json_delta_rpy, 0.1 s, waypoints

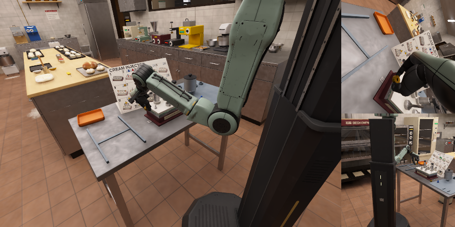R 479 -239 120, -22 -30 -93, 80 -60 1, 11, tips 20 35 148, 21 76 151, 8 54 77, -13 51 68. Base. Camera 211 471 535, 16 -83 -53, -99 -15 -6

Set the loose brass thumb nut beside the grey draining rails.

{"arm": {"position": {"x": 11.6, "y": 19.8, "z": -80.7}, "rotation": {"roll": 0.5, "pitch": 0.0, "yaw": -0.1}, "grip": 0.00, "thumb": {"thumb_x": 0.8, "thumb_y": 11.8, "thumb_z": -3.0}, "index": {"index_x": 2.1, "index_y": -14.2, "index_z": -4.0}, "middle": {"middle_x": 0.0, "middle_y": 0.0, "middle_z": -0.1}, "ring": {"ring_x": 0.0, "ring_y": -0.4, "ring_z": 0.7}}, "base": {"forward": 0.5, "left": 0.0, "turn_left": 0.0}}
